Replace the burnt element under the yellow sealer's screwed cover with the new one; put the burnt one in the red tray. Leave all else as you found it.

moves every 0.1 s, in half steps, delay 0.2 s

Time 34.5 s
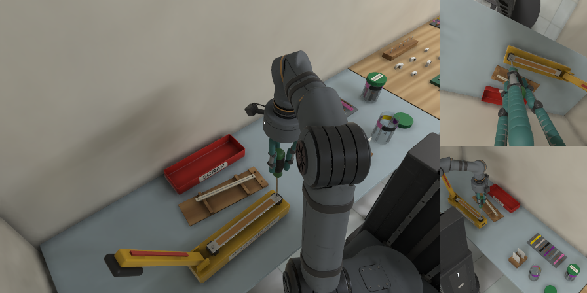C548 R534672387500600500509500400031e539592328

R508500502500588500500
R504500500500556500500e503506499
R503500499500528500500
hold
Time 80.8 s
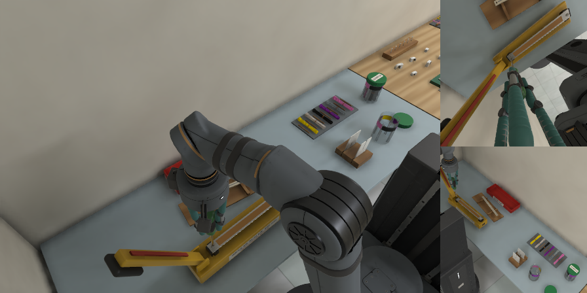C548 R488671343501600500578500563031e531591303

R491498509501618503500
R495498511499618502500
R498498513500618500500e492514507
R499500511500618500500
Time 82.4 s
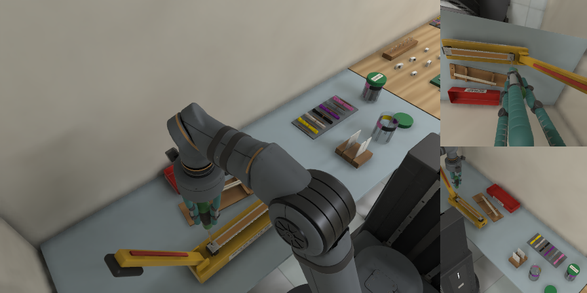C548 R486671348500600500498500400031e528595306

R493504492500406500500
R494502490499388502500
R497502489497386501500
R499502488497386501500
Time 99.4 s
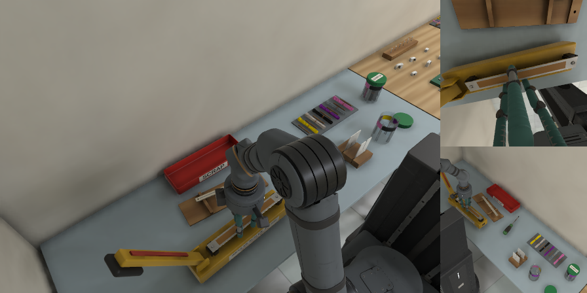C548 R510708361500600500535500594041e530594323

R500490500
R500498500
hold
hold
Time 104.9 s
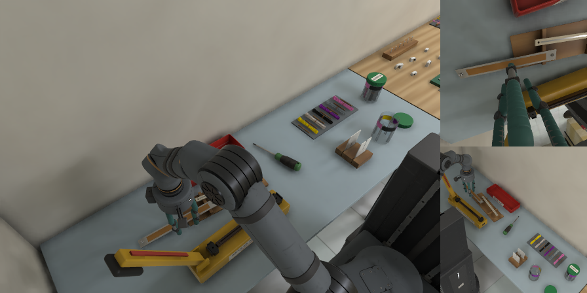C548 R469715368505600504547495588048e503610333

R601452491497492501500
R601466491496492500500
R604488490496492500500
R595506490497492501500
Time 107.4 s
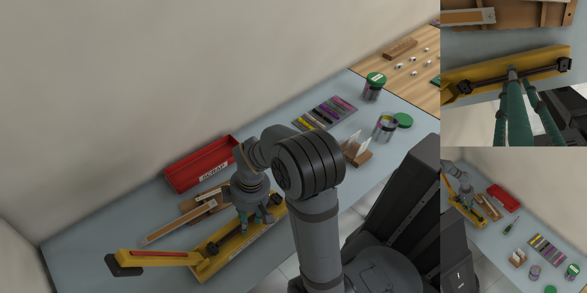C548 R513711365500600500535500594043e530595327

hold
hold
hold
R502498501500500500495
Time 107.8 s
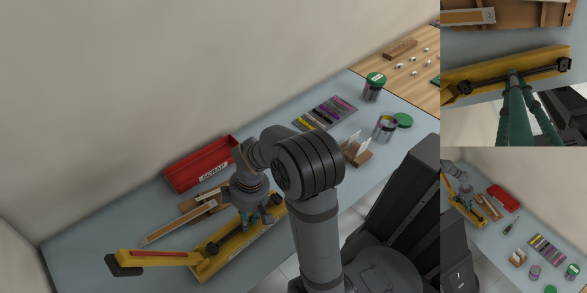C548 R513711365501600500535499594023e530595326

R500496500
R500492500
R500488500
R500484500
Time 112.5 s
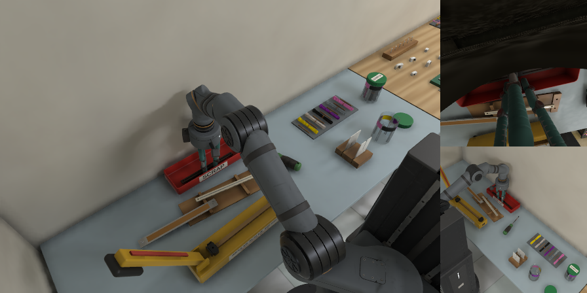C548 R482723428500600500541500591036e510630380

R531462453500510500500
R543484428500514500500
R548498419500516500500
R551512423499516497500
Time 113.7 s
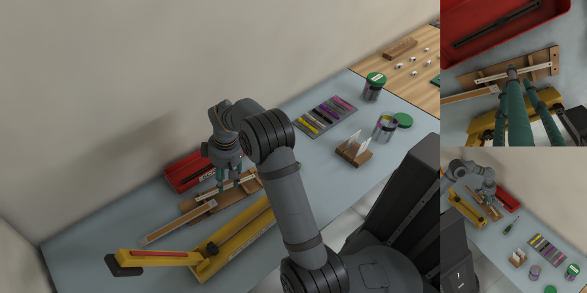C548 R498716403500600500556500583046e519611357

R500536500499500497497
R499536497
R500524500
R501512498
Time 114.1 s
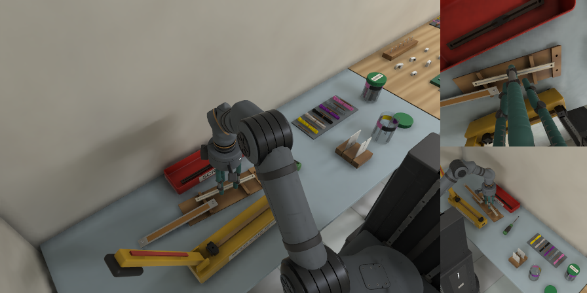C548 R498720403501600500556499583043e518614358

R500504500
hold
R500500500500500500476
hold
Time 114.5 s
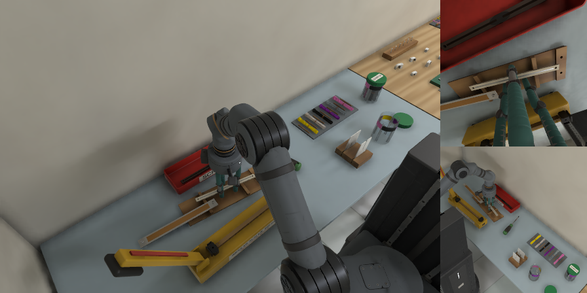C548 R498724403501600500556499583043e518615359

R500500500
hold
hold
hold
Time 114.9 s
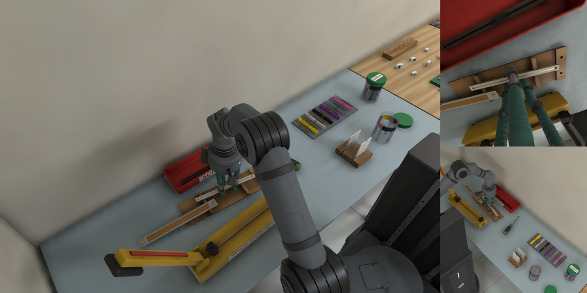C548 R498724403501600500556499583028e518615359

hold
R500494500
R500488500
R500482500
R500480500
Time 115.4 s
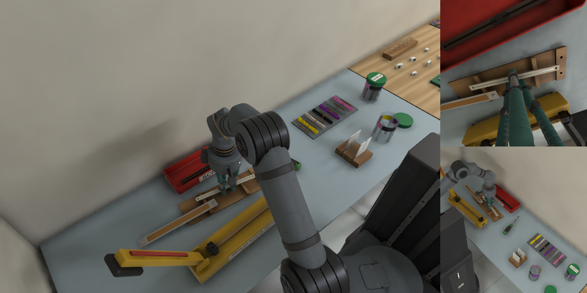C548 R498723403501600500556500583023e518615359

R500486500
hold
hold
R508488479500496500500
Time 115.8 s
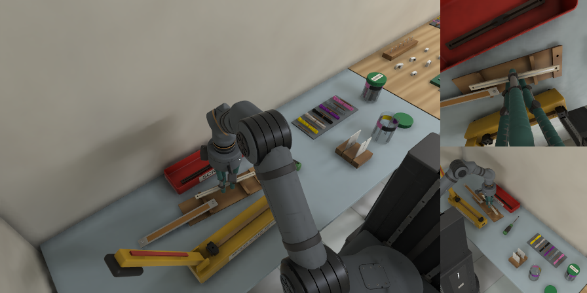C548 R498720403501600500556499583023e518613358

R517472457499492502500
R524458436499488502500
R528452422498486499500
R531450417498486499500
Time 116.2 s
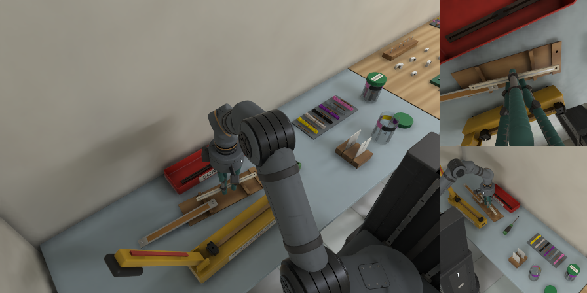C548 R500717399500600500554500584023e520610354

R532452415497486501500
R535464414497486501500
R534478416496486500500
R528496427496486500500
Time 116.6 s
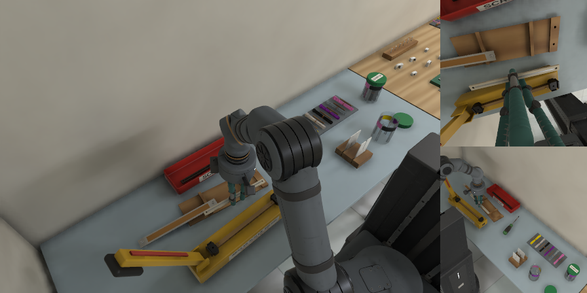C548 R505708384499600500546500589023e527599337

R520512443496490498500
R511520470498494499500
R503520490
R501516498
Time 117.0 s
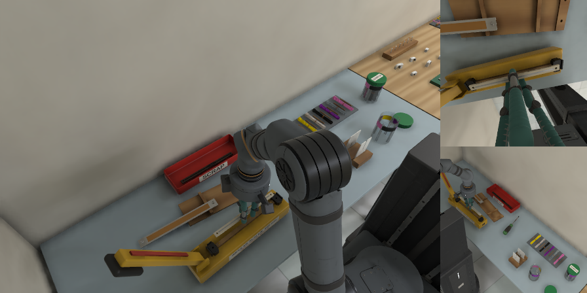C548 R513705366498600499536502593023e532594325

R500512500
hold
hold
hold
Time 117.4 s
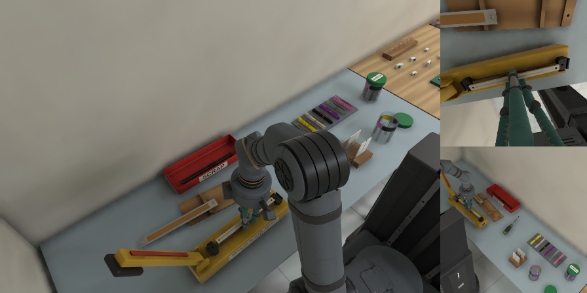C548 R513708365498600498535502594023e531595326

hold
hold
R502502501
R503504499
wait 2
R500502500
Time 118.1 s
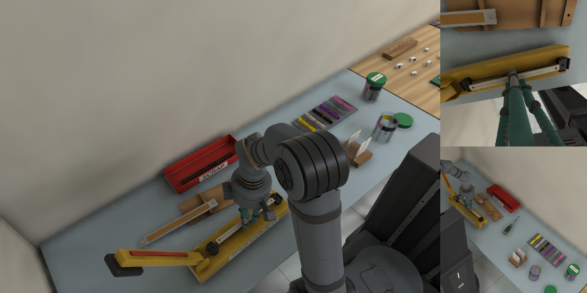C548 R513709365498600498535502594023e531595326

R500504500
R498504499
R498504499
R500504500
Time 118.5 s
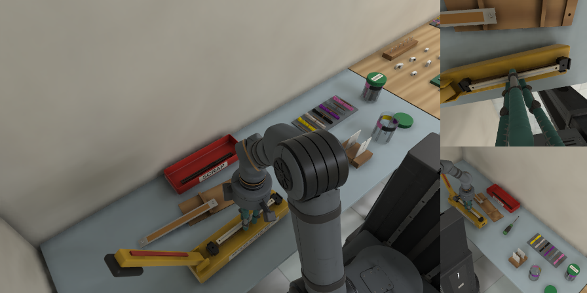C548 R513710365498600498535502594023e531595326

R500504500
hold
hold
hold
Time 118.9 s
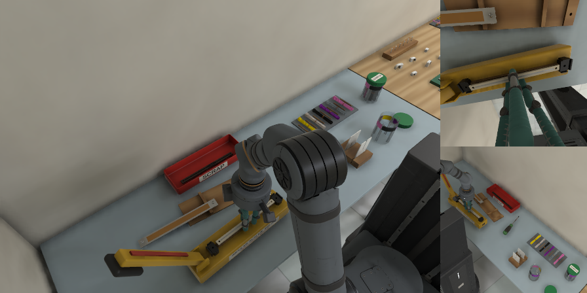C548 R513710365498600498535502594023e531595327

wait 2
R500502500500502500500
R500504500
R498504499
hold
R500502500
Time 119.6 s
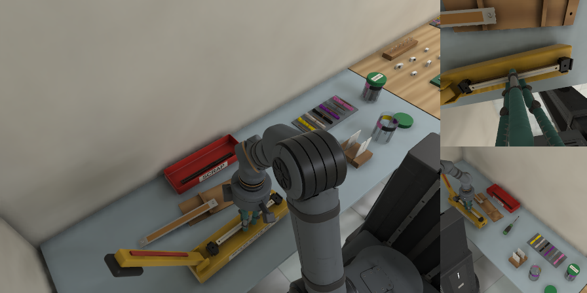C548 R513711365498600498536502593023e531595327

R500502500
R500504500
R501504498
hold
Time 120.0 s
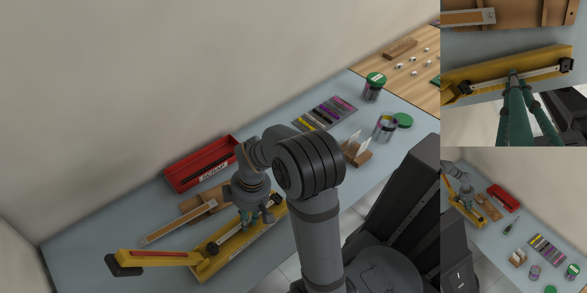C548 R513711365498600499536502593023e531596327

R500502500
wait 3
R500500500500500500513
hold
hold
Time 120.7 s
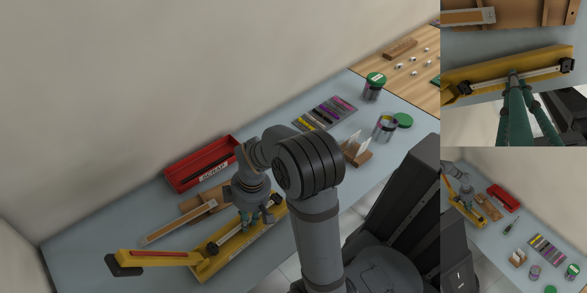C548 R513712364498600499536502593023e531596327

hold
hold
hold
R500498500
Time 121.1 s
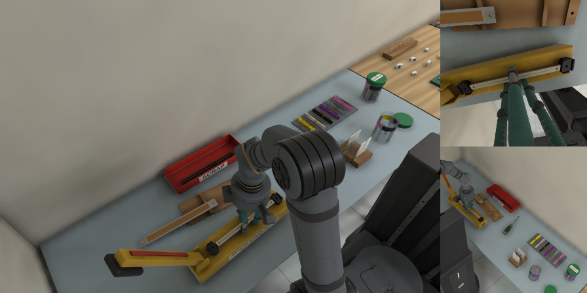C548 R513712364498600499536502593036e531596327

R500494500
R500488500
R500482500
R487476503500502500500
R464470504501504498500
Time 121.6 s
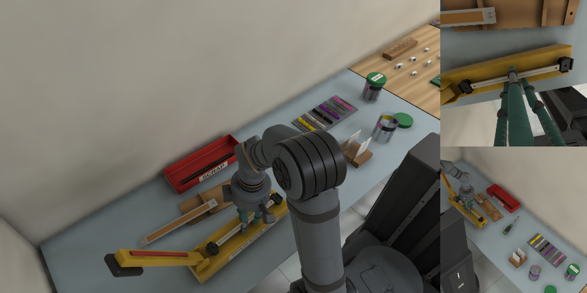C548 R513710364498600499536502593036e531595326

R439470505502506496522
R418472507502506496500
R404488507502506496500
R399514509502508496500
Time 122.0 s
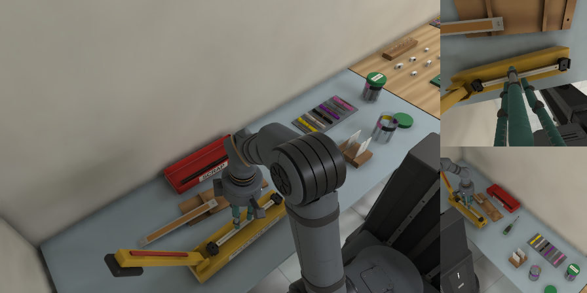C548 R506704365500600500538501592036e528595324

R399534509502508496500
R401542510504508497500
R401544510503508499500
R399544509503508499500
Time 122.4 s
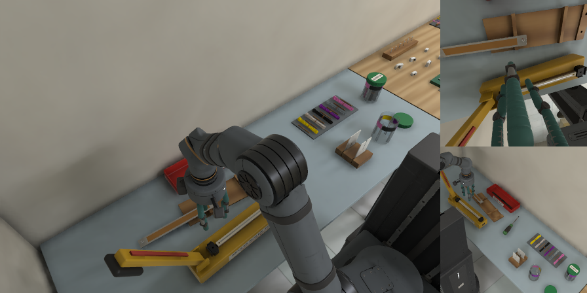C548 R485706367504600501543498590058e515601329

R406540508504506500500
R424534508504506500500
R451522504
R479510503
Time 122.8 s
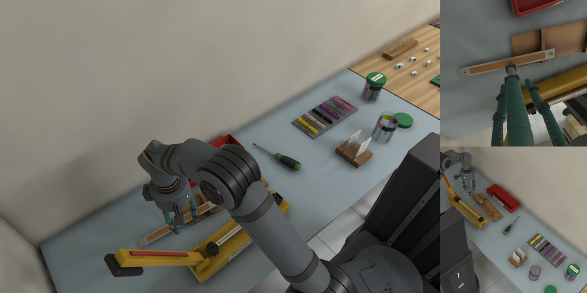C548 R463715368507600503548494587058e499613334

R496502503501500503500
hold
hold
hold
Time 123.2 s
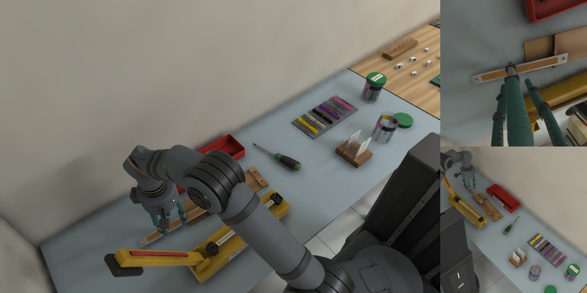C548 R457718369507600504550493586058e495617336

R501518503
R503534504499500502500
R503536504
R503526504
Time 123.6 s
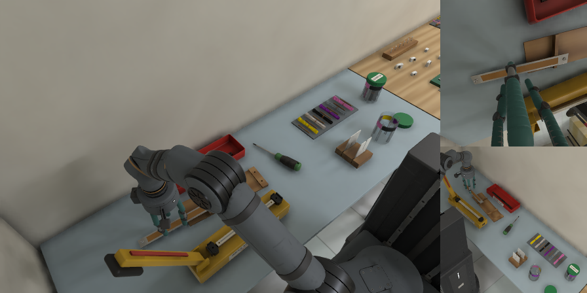C548 R457719369507600504550494586058e494618336

R502514501
R500504500
hold
R500500500500498500479
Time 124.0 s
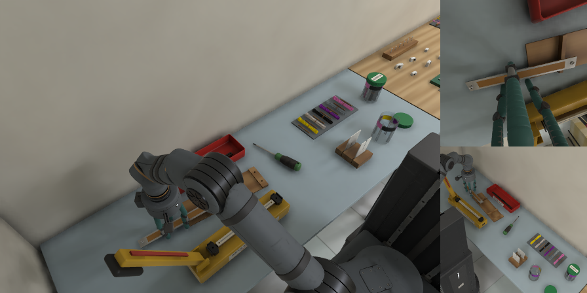C548 R458725370506600503550494586058e494621337

hold
R500500500500500500500
hold
hold
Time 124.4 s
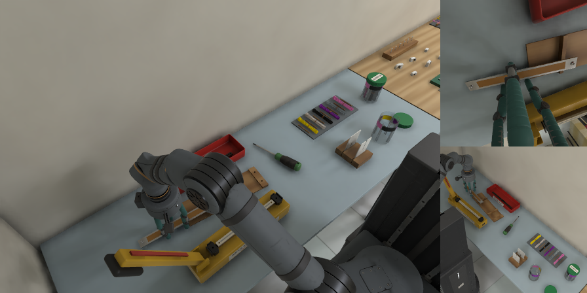C548 R457725369506600503549494587054e494621337

hold
R500498500
R500494500
R498488499
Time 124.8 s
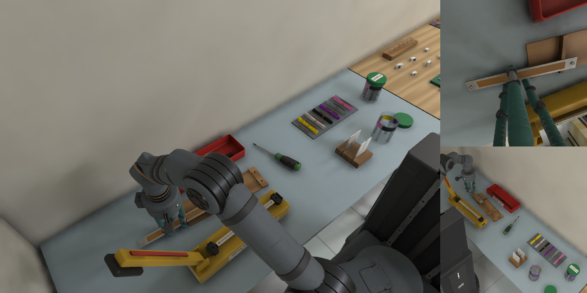C548 R457725369506600503550494587041e494621337

R498482499
R498480499
R500486500
hold
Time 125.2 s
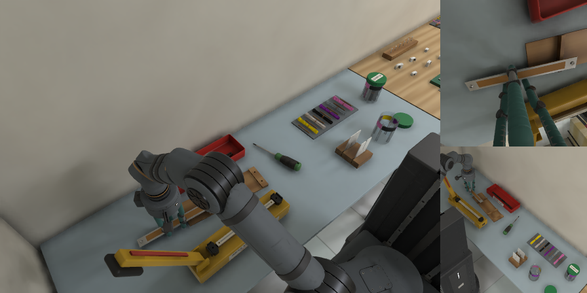C548 R457723369506600503550494587041e494619337

hold
hold
R517482497500498500500
R537464494499496502500
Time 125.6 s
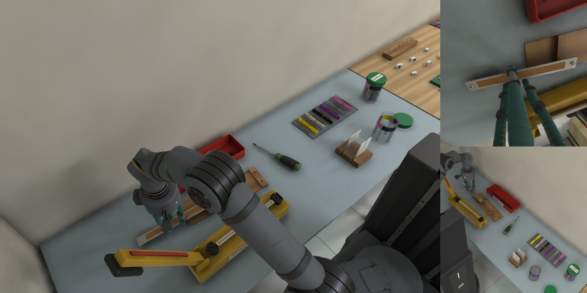C548 R457721369506600503549494587041e494619336

R556446491498496504500
R566438489497496501500
R569434488497494501500
R571436489497494501500
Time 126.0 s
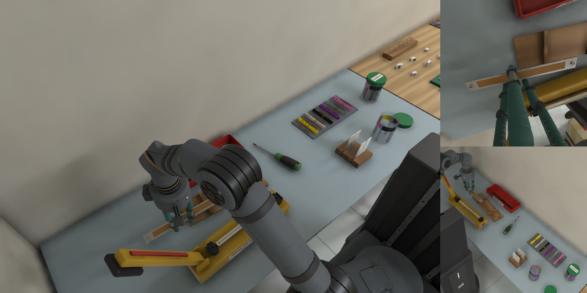C548 R466712368503600503547496588041e501611334

R575440489497494501500
R581450487496494500500
R583472486496492500500
R583492486496492500500
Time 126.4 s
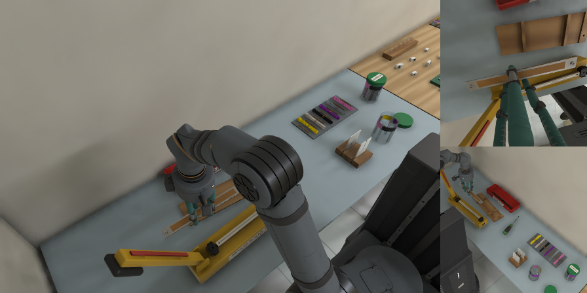C548 R482699366500600502543498590041e515599327

R586514485497492501500
R586528485497492501500
R573532488497494501500
R554530491498496499500
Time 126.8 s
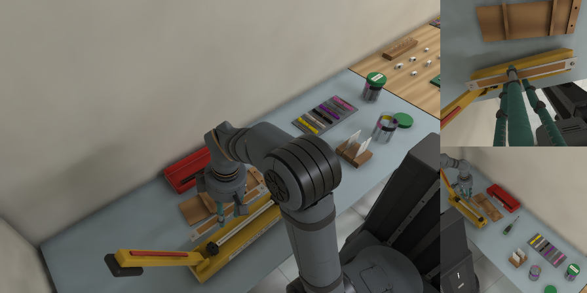C548 R500699363498600499537501593041e527593322

R530526495
R510522498e498512504
R500514500
R500508500
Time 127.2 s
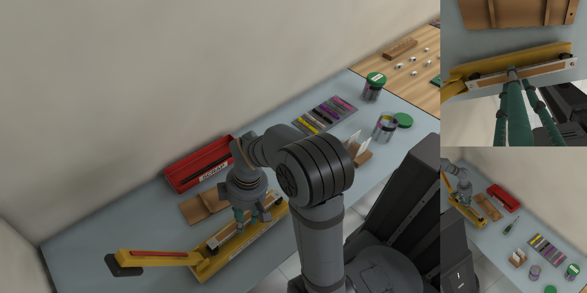C548 R510705361498600498535502594041e531593322

R499504502
hold
hold
hold
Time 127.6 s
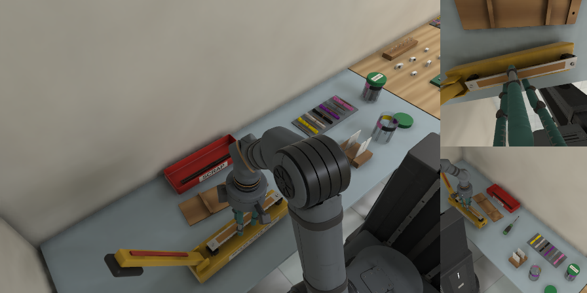C548 R510707362498600498535502594041e531594323

hold
R501502498499500502500
R501504498
hold
hold
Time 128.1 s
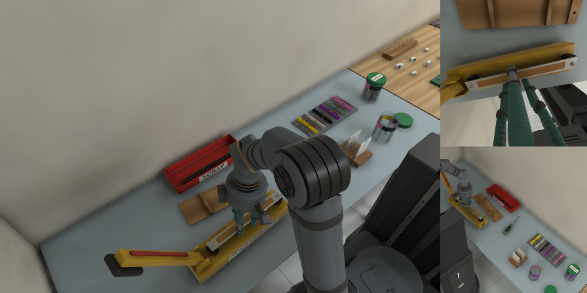C548 R510707361498600498535503594041e531594323

R500502500
R500504500
R500506500
R500506500
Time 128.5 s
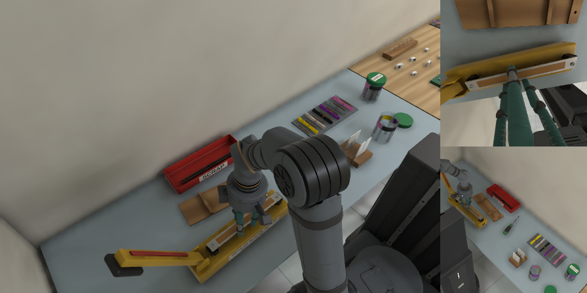C548 R510708361498600498535503594041e531594323

R500506500499500502500
R500506500
R500504500
R500504500
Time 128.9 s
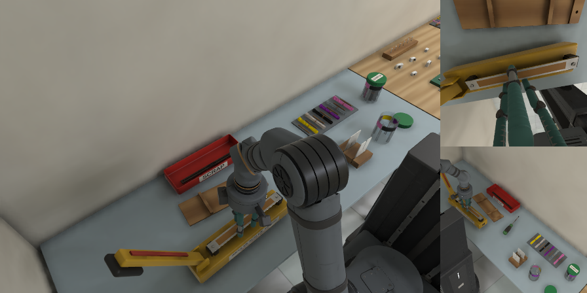C548 R510709361498600498535503594041e530595324

hold
hold
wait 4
R500502500500500500513
hold
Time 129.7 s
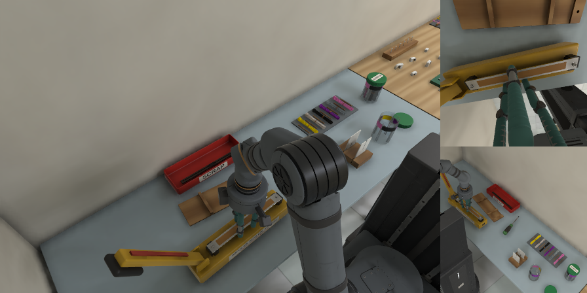C548 R510710361497600498535503594041e530595324

hold
hold
hold
R500496500
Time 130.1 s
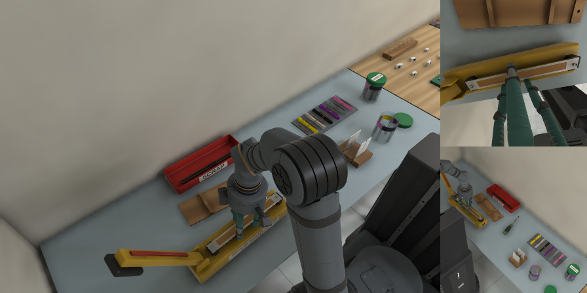C548 R510710361497600498535503594054e530595324

R500490500
R500482500
R501476503500504500522
R513474514501526503500
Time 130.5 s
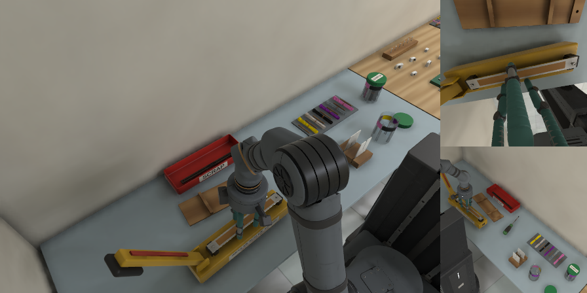C548 R510708361497600498535503594054e531595324

R527476527502552505500
R540474541501578507500
R547472549500596509500
R551480550499602511500
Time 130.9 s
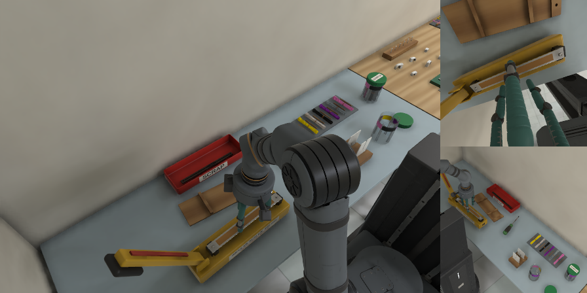C548 R513704364495600500553503585065e534593322

R551490553498602513500
R551498553497602514500
R551500553495602515500
R551502553494602517500
